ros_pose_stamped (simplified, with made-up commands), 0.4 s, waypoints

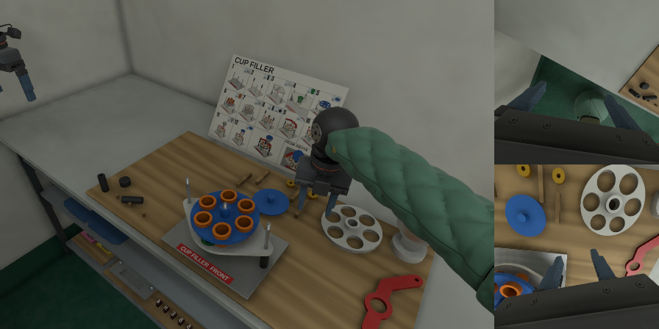R 704 -449 126, 0 1 -100, 6 -100 -1, 52. L 714 403 238, 0 0 -100, 0 -100 0, 110. Base. Camera 167 -450 647, 75 24 -62, 33 -94 4
right_pose: {position: {x: 0.7039, y: -0.4494, z: 0.1262}, orientation: {x: -1.000, y: -0.028, z: 0.002, w: 0.003}}
right_gripper: {position: 0.0516}
left_pose: {position: {x: 0.7140, y: 0.4034, z: 0.2382}, orientation: {x: -1.000, y: 0.000, z: 0.001, w: 0.000}}
left_gripper: {position: 0.1100}
base: {forward: 0.0000, left: 0.0000, turn_left: 0.000}

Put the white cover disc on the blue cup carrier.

right_pose: {position: {x: 0.7791, y: -0.5484, z: 0.0632}, orientation: {x: -0.990, y: -0.139, z: 0.001, w: 0.004}}
left_pose: {position: {x: 0.7143, y: 0.4031, z: 0.2380}, orientation: {x: -1.000, y: 0.000, z: 0.001, w: 0.000}}
